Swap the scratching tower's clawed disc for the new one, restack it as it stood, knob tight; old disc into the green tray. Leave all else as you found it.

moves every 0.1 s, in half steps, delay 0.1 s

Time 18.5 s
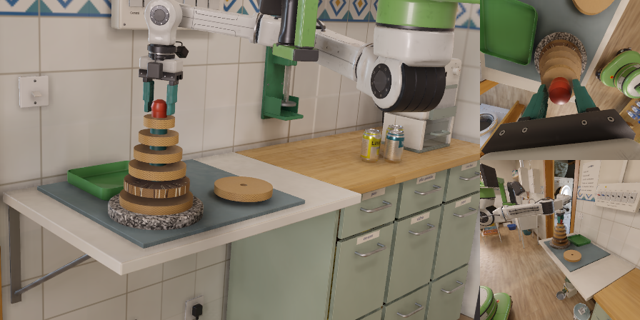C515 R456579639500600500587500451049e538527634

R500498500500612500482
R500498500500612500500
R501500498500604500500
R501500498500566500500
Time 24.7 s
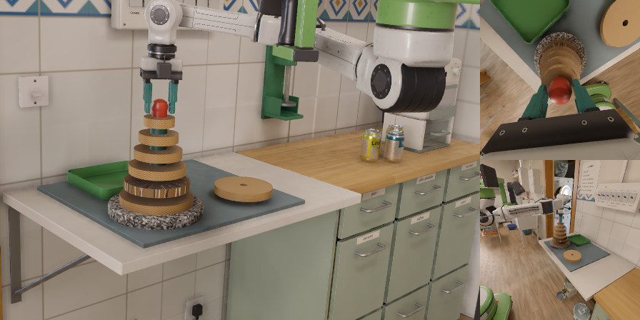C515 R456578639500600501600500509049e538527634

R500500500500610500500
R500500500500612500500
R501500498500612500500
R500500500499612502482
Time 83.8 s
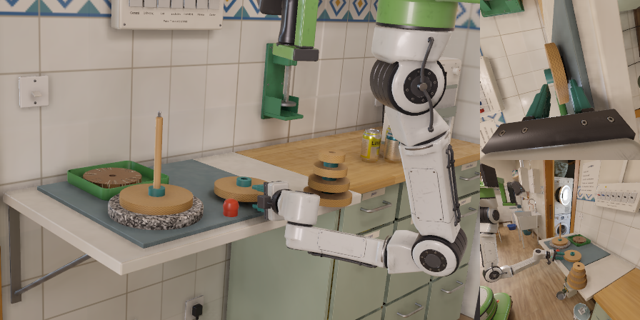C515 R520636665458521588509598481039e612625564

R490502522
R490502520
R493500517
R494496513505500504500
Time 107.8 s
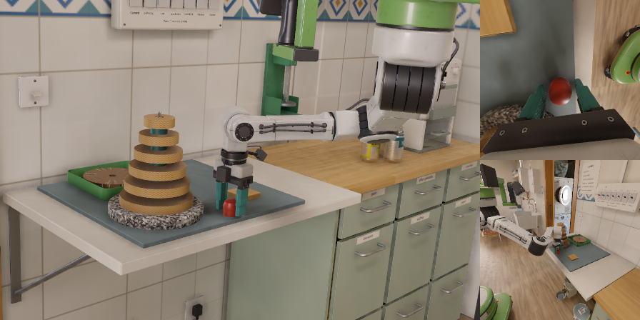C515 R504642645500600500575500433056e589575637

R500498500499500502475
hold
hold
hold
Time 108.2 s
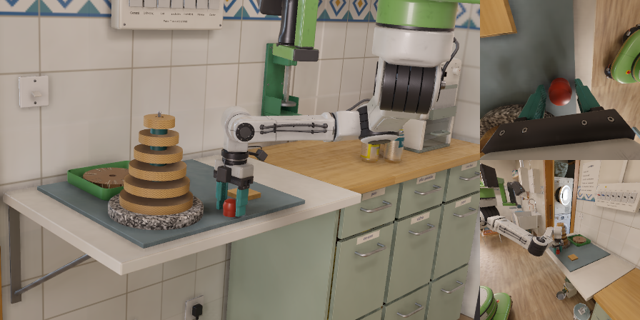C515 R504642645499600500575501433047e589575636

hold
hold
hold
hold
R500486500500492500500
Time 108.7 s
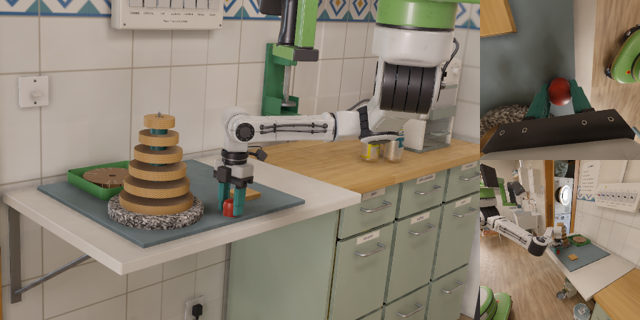C515 R504642645499600500575501433040e589575636

R500468500500480500500
R500442500500462500500
R500424500501448498500
R500406500501440498500e500428523
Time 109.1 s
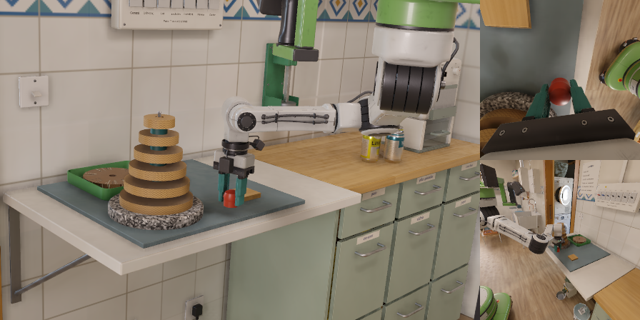C515 R504631645499600500589501454040e590568639

R501396498500438500500e502422521
R501392498500438500500e501426517
R496392499500438500500e496428513
R488394499500438500500e488426511
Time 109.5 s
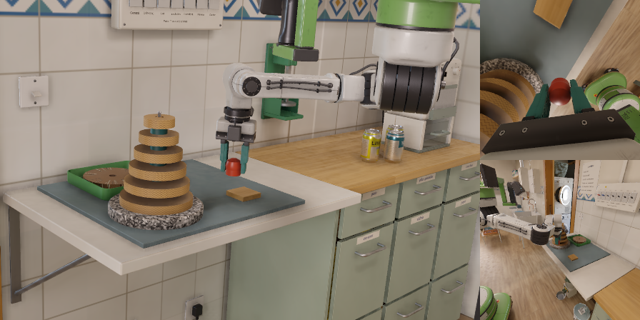C515 R503609645499600501600501498040e590552643

R480396496500438500500
R468400495500438500500
R454404493501438498500
R441410494501438498500
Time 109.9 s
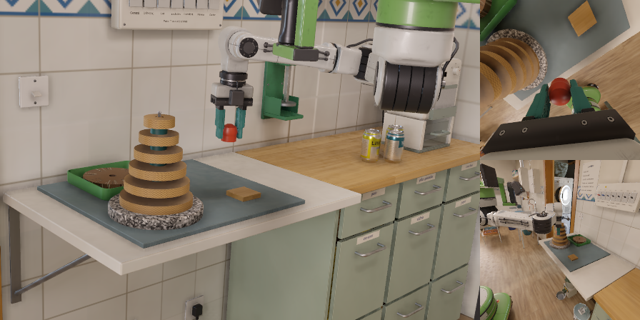C515 R497587644499600501591500543040e583538645

R432418491500438500500
R424426489500438500500e422450490
R416434489500438500500e416432482
R408446487500438500500e409444476
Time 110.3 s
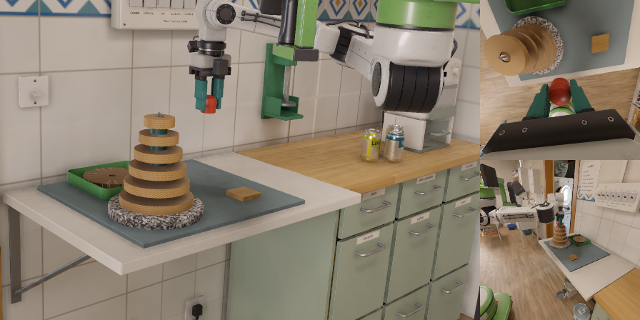C515 R481571642500600500562500578040e566527643

R404458487501438502500e404468473
R408476487501438502500e411486471
R418488489502442501500
R438496491500456500500
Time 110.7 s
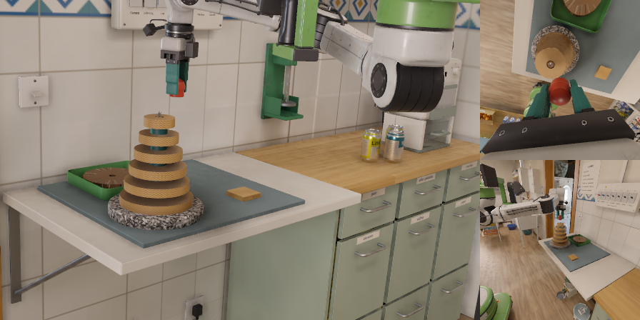C515 R462565640500600500523500597040e546522637

R458498494500472500500
R480500498502486501500
hold
hold
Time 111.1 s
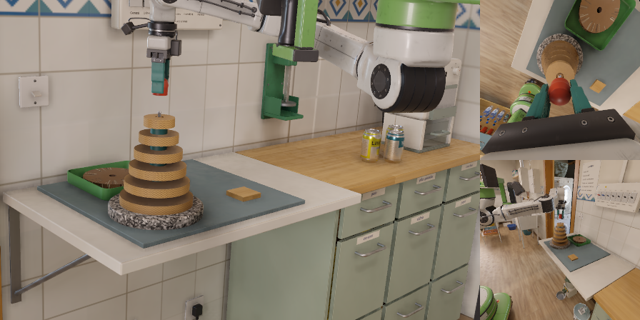C515 R456565639500600501509499600040e540523634

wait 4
R502510501
R502522501498500499500
R502532501
R502536499
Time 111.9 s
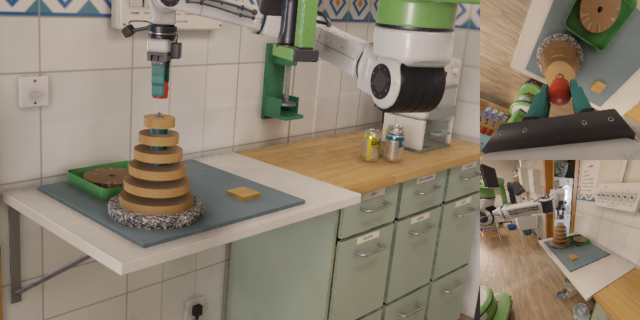C515 R456569639500600500510500600040e541526635

R502532499
R502524501
R500518500e506506502
R500516500e506502502
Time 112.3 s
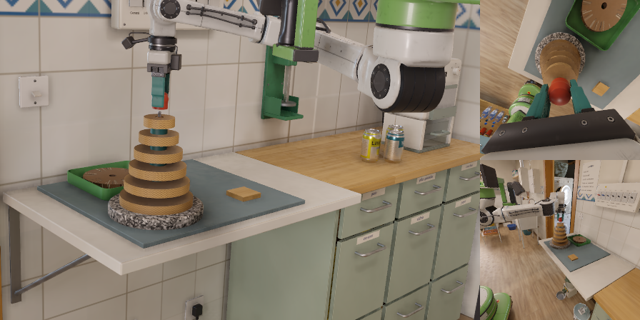C515 R456574639500600500510500600040e541529635

R500512500
R500512500
hold
hold
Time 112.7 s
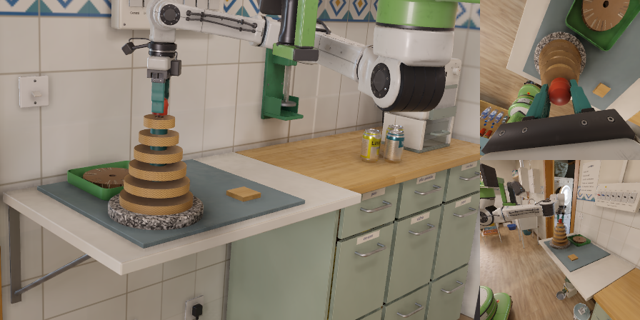C515 R456578639500600500510500600040e542530636

hold
R501498498500544500500
R501498498500590500500e500498500
R502498499498608499500e502492501
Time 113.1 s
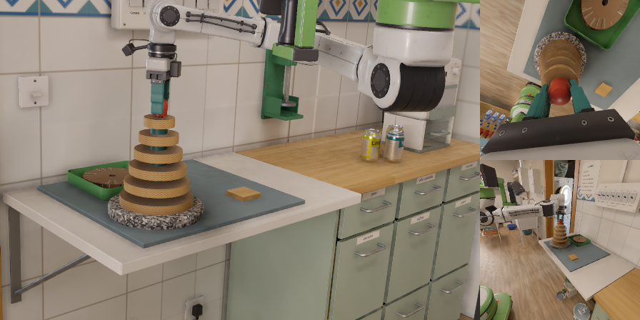C515 R456578639500600500530500595040e542530636

R502498501498610499500
R502498501498610499500e500490500
R501498498500610500500
R501498498500610500500
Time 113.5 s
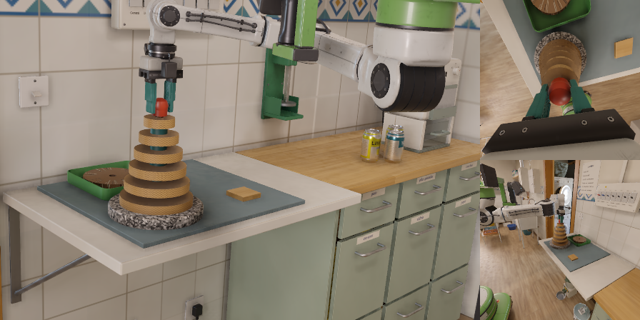C515 R456578639500600499584501554040e542528635

R501498498498612499500e504492499
R502498499498612499500
R502498501498610499500e500490500
R502498501501610498500
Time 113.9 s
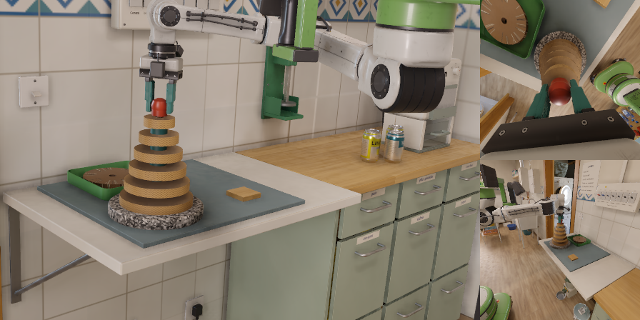C515 R456578639499600499594500466040e542527635

R502498499501610498500e502488499
R502498499498610499500
R502498499498610499500e496488499
R502498499499610498500
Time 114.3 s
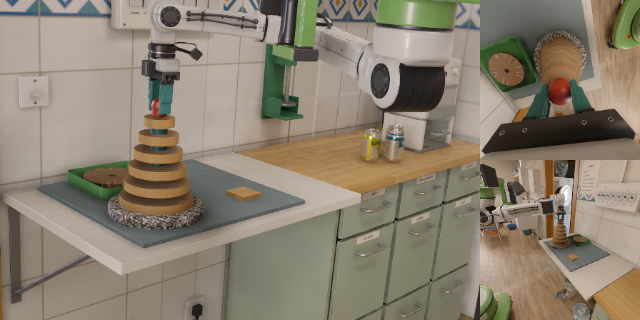C515 R456578639499600500542500409040e543525635

R502498499499612498500e497488497
R501498498498612499500e497488497
R501498498498610499500e501484496
R502498499498610499500
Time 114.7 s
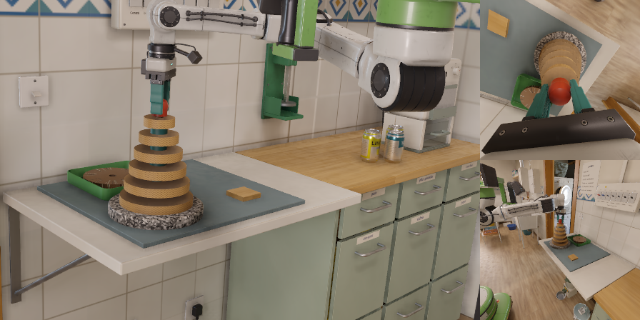C515 R456578639500600500463500407040e542522635

R502498499498610499500e501488498
R502498499498610501500
R501498498498610501500e501486498
R501498498498610501500
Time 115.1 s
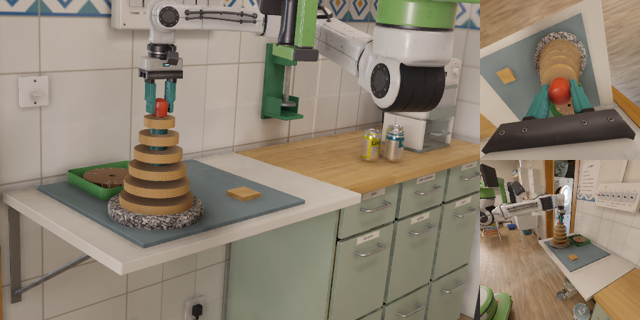C515 R456578639500600500412500453040e542520634

R501498498498610501500e503480497
R501498498498612501500
R502498501500612500510e501482496
R502498501500610500509
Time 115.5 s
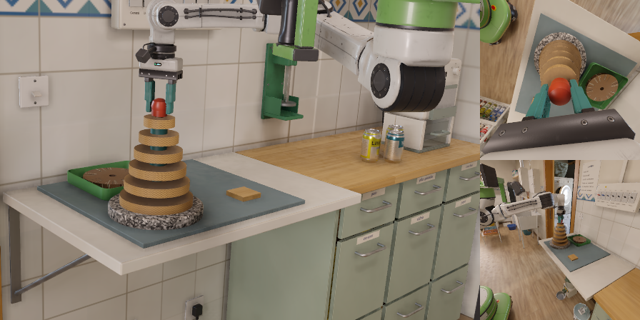C515 R456578639500600499405500531040e542517633

R502498501500602500500e502480494
R500498500500566500500
R499498498500526500500
hold
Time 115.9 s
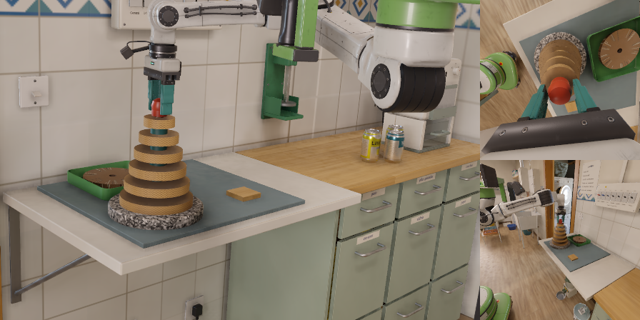C515 R456578639500600499445500584049e542513632

hold
hold
hold
R500500500500454500500
R500500500500410500500e501514504
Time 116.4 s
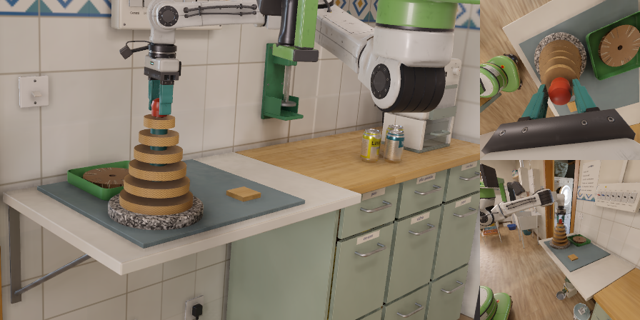C515 R456578639500600499437500578049e542514633

R500500500499392502500
R500498500501390502500
R502500501502390501500e501516504
R501498498500390500500
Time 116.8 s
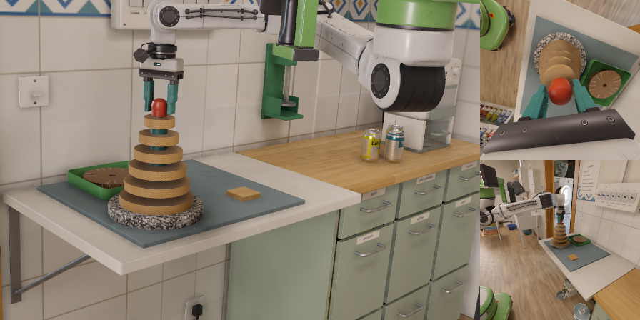C515 R456578639499600500400499510049e543518634

R501498498500390500500e499510502
R500500500500388500500
R500500500502388501500
R500500500500390500500e499514502
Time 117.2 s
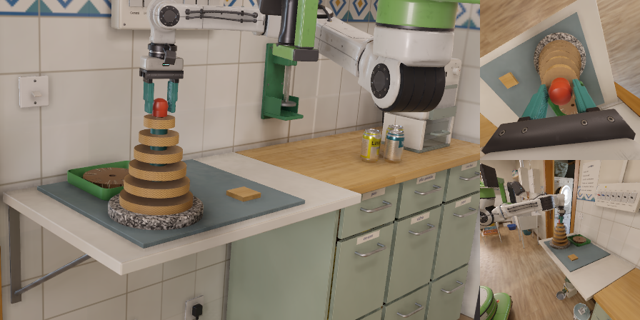C515 R456578639500600500424500434049e542522635

R500500500500390500500
R500498500499390502500e499508502
R501500498499390502500
R501498498502390501500e498510501
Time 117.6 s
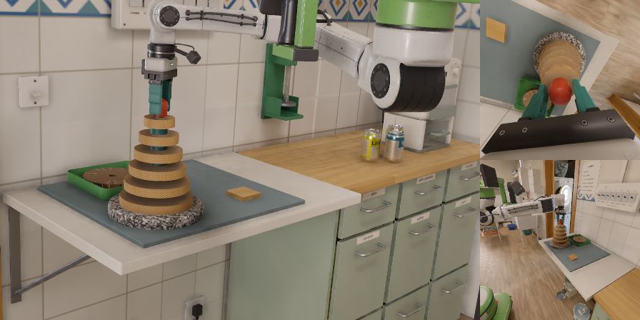C515 R456578639500600499484499401049e542523635

R501500498502388501500
R500498500502388501500e502506501
R502500501500390500500
R500500500500390500500e500506500
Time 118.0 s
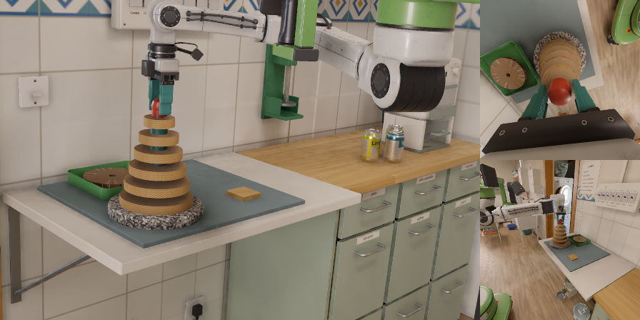C515 R456578639500600500561500421049e542526635

R500500500499390502500
R500498500499390502500e498506501
R500498500502390501500
R500498500502390501500
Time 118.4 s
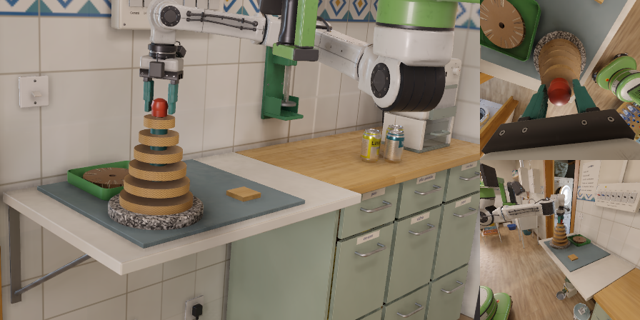C515 R456578639500600499600500498049e542528636

R501502498500388500500e498508499
R500500500499388502500
R500498500501390502500e498502501
R500498500502390501482
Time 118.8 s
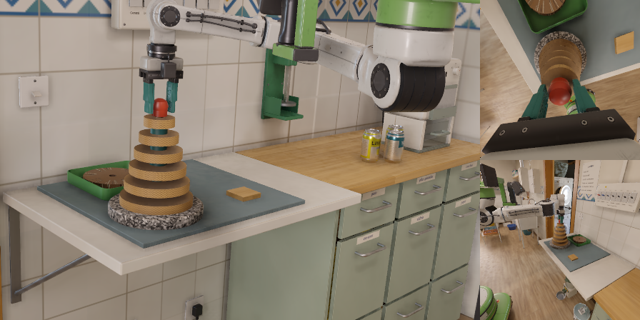C515 R456578639499600499570501571049e542529636

R500500500502390501500e498502499
R501500498500396500500
R502498501500434500500
R500498500500482500500
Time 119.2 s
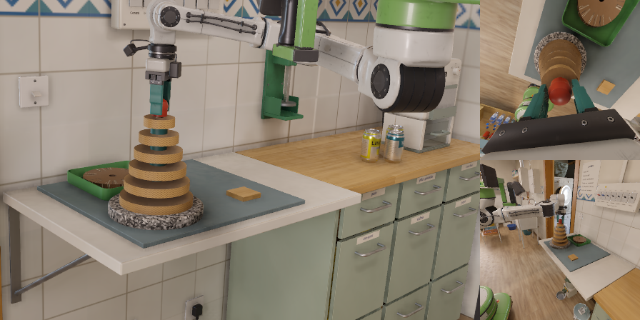C515 R456578639500600500510500600041e542530636

R500500500500542500500e500496500
R500500500500586500500
R500500500500608500500e500492500
R500500500498612499500
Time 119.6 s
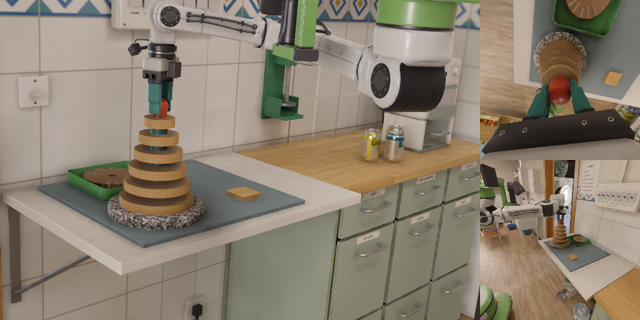C515 R456578639500600500556500583040e542530636

R500500500498612499500e500494500
R500500500498612499500
R500500500500612500500e500492500
R500500500500612500500
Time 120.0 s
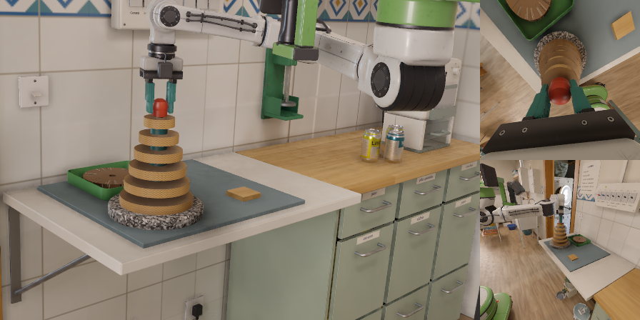C515 R456578639500600499599500516040e542528636

R502500501500610500500e500490500
R502500501498610499500
R502500501498612499500e498488499
R502500501499612498500
